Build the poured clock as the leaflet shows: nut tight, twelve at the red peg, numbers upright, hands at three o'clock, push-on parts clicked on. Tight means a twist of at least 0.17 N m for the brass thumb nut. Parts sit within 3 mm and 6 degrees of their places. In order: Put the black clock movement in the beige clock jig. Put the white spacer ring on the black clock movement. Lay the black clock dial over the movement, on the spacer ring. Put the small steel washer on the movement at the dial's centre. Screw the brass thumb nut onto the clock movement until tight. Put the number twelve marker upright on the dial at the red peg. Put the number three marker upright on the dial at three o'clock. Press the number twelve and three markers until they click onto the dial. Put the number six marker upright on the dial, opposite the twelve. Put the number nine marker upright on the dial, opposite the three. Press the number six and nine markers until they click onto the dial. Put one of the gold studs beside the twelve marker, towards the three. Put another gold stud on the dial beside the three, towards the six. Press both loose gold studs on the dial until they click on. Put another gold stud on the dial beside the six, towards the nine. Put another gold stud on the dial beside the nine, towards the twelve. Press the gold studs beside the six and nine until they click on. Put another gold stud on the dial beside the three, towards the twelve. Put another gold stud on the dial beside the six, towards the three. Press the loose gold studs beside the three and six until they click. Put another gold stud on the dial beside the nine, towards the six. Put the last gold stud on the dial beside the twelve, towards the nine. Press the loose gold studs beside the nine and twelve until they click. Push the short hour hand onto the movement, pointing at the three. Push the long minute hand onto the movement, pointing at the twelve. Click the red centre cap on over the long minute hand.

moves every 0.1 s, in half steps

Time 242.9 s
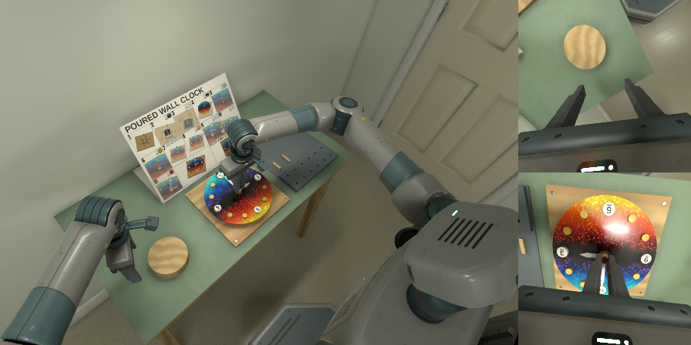C555 R498732394499600500425500434012e578671425 L432711318500600500536500407080e428639233

R503508499
R502502501
R502500501
R501500503
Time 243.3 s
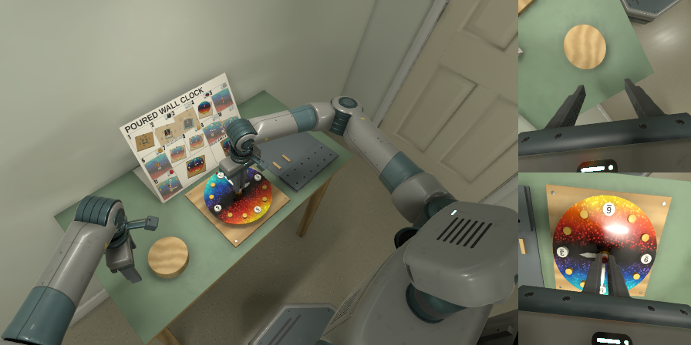C555 R498732394500600500425500434012e577671425 L432712318500600500536500407080e428640233

hold
hold
hold
R502500501500500500510
hold
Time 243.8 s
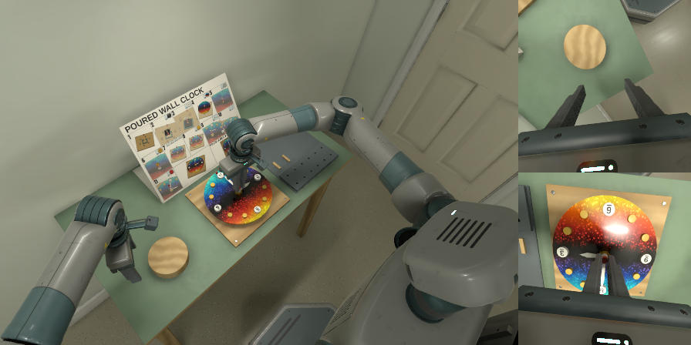C555 R498732394500600500425500434016e577671425 L432711318500600500536500407080e428639233

hold
hold
R503494499
R503480499
